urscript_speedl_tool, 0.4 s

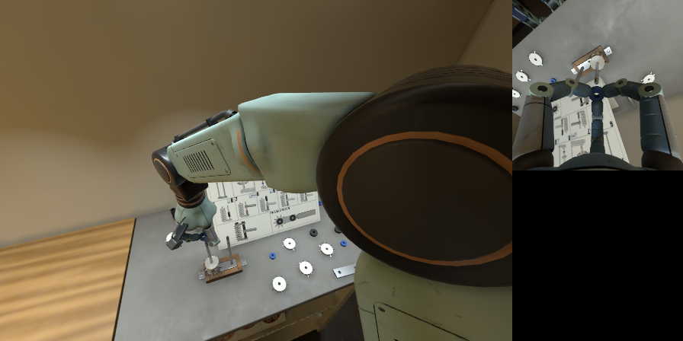R -141 469 294, 1 100 -1, -74 1 67, 16, tips 0 -18 131, 14 7 131, -13 7 131. Base. Camera 1534, 0 63 78, 100 0 0

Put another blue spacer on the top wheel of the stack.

speedl(in_tool([-0.004, 0.001, 0.050, 0.00, 0.00, 0.00]), a=5)
rq_move(253)
set_thumb([0.000, 0.000, 0.000])
set_index([0.001, -0.002, 0.002])
set_middle([-0.002, -0.001, 0.004])
set_base([0.000, 0.000, 0.000])
